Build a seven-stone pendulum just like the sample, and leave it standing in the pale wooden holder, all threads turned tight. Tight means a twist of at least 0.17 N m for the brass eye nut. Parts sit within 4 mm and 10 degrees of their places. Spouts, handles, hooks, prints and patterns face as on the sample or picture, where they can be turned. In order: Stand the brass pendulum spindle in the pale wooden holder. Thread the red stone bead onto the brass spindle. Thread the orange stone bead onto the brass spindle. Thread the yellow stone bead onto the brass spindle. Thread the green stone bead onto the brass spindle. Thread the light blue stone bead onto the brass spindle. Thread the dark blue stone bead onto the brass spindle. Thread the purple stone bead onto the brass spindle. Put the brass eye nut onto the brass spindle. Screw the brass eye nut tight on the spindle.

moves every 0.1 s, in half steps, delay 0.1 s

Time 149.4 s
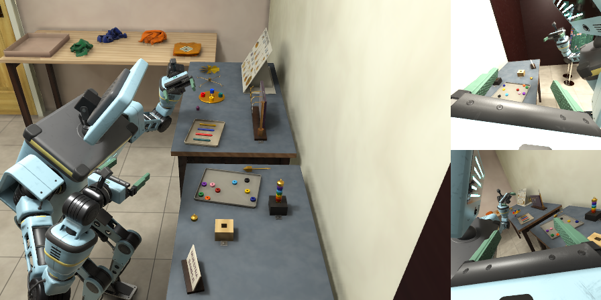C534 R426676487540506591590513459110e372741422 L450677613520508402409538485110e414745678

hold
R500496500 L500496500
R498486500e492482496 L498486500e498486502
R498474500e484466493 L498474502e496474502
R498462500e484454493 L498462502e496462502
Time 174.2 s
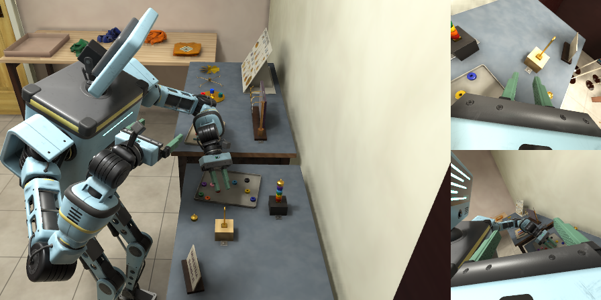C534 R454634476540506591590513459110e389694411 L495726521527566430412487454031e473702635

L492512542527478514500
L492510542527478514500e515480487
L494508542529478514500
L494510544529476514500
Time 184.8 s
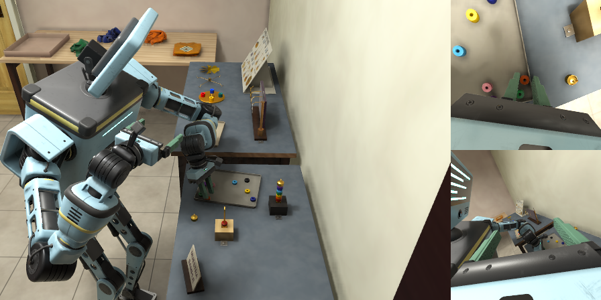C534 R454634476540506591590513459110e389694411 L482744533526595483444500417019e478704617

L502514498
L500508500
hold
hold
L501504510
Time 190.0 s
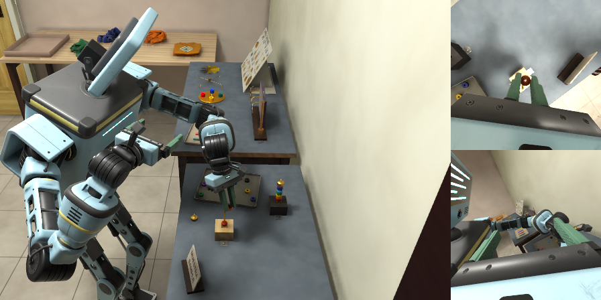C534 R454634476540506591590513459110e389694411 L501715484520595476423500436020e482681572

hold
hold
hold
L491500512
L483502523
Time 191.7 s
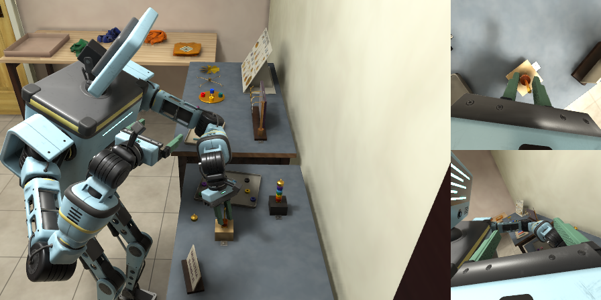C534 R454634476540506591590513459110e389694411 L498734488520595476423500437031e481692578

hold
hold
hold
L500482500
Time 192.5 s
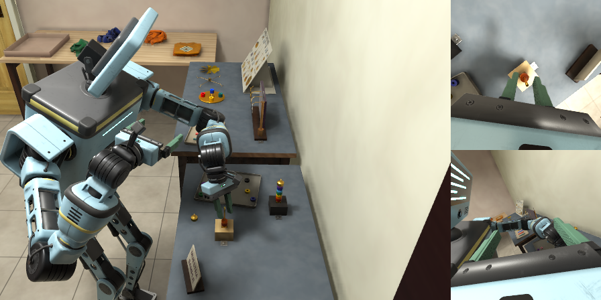C534 R454634476540506591590513459110e389694411 L498727488520595475423500436031e482689577

L505450516500498500500
L518478543500492500500
L530500570500486500500
L537518588500482500500
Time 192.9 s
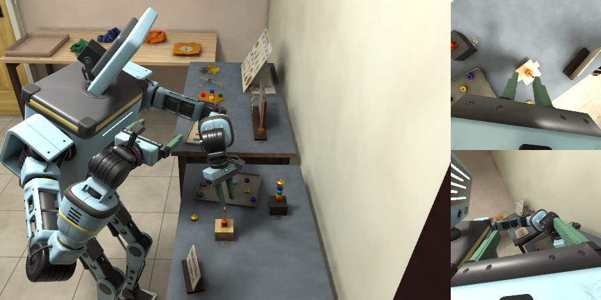C534 R454635475540506591590513459110e389694411 L501715495521595476425500433031e485684580

L541522594500482498500
L541522596500482498500
L539522596498482500500
L539524596498482500500
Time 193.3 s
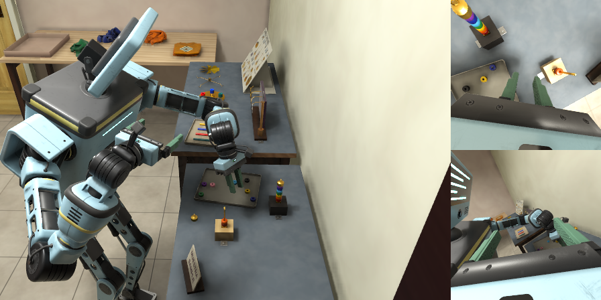C534 R454634476540506591590513459110e389694411 L508719513525594478434500425031e486687598

L541526594500482498500
L539534590500482498500
L535546584500484500500
L526564566500488500500
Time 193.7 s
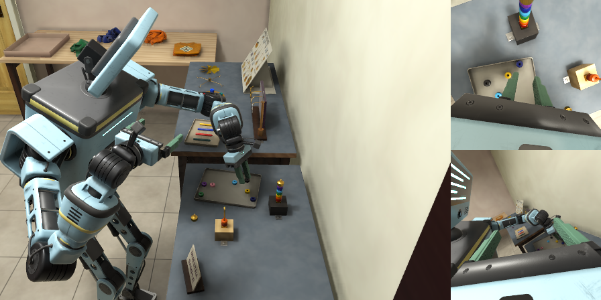C534 R454634476540506591590513459110e389694411 L517726535529594481446500416031e484690617

L518576545
L509568525500498500500
L505546512
L502524504
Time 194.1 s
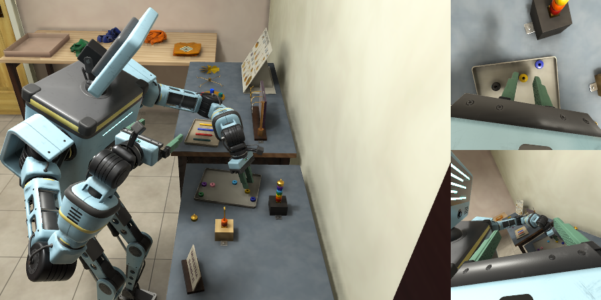C534 R454634476540506591590513459110e389694411 L521741544529594482449500414031e480695626

hold
hold
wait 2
L500510498
L500520498
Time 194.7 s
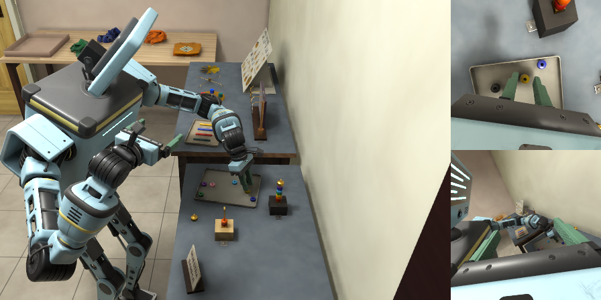C534 R454634476540506591590513459110e389694411 L521743544530594482449500414031e479697627

L500526500
L500522500
L500514500
L500506500
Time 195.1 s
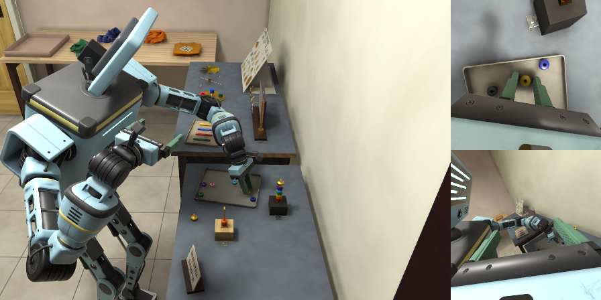C534 R454634476540506591590513459110e389694411 L521748544529594483449500414031e478698626

hold
L500500500500500500469
hold
hold
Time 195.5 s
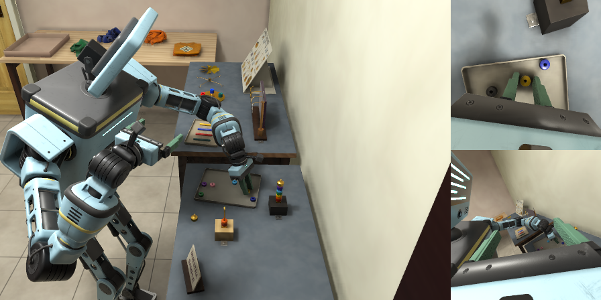C534 R454634476540506591590513459110e389694411 L521748544529594482449500414022e478699626

hold
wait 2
L500482500
L498462496
L493442480500502500500
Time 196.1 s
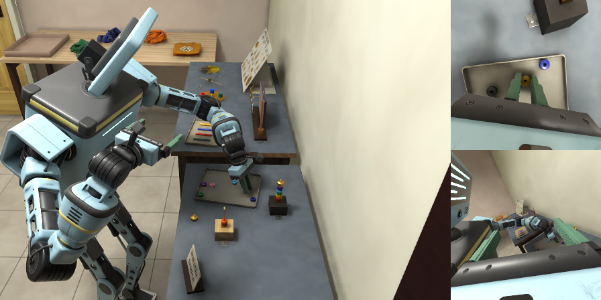C534 R454635476540506591590513459110e389694411 L521747544529594482449500414020e478698626

L484432455500508500500
L478436431502512500500
L473448414502516500500
L469456408500518500500
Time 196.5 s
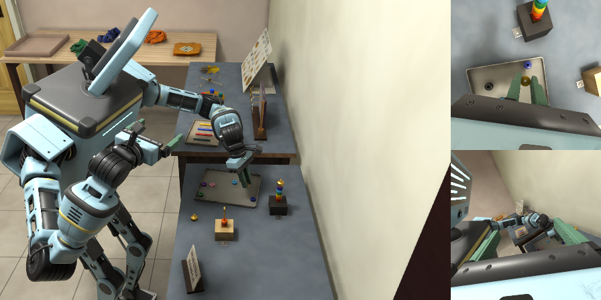C534 R454634476540506591590513459110e389694411 L518733536529594481445500416020e482694619

L469456408498518500500
L469456408500516500500
L469456406500518500500
L469458406500518500500
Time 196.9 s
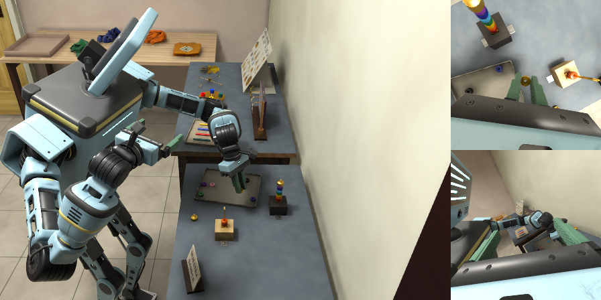C534 R454634476540506591590513459110e389694411 L512725518526594478436500423020e485690601

L469460408498516500500
L469466408498516500500
L471474410500514500500
L478490431500508498500
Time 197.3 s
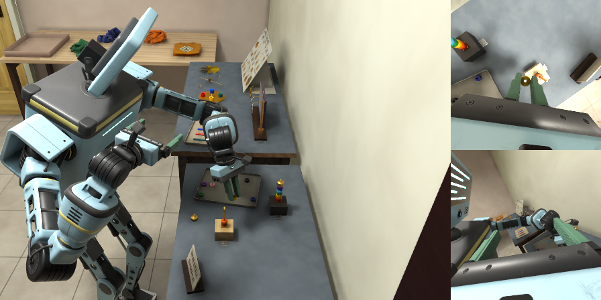C534 R454634476540506591590513459110e389694411 L505715495523594474425500433020e485685583

L484504455498504498500
L493508480
L498504494
hold
